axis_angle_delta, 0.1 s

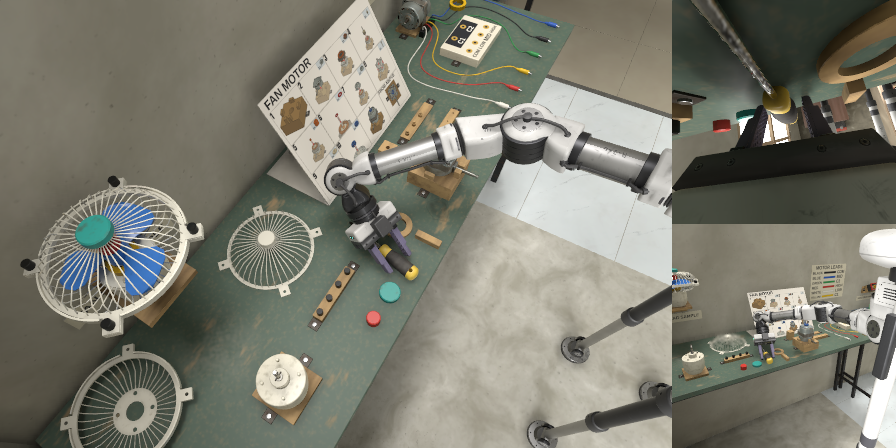R 721 198 18, -72 18 -67, -25 -97 1, 49. Base. Camera 563 596 913, 31 -39 -87, -84 -53 -6

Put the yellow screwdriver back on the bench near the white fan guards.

position: 0.0 0.0 0.0; gripper: 0.9
base: 0.0 0.0 0.0
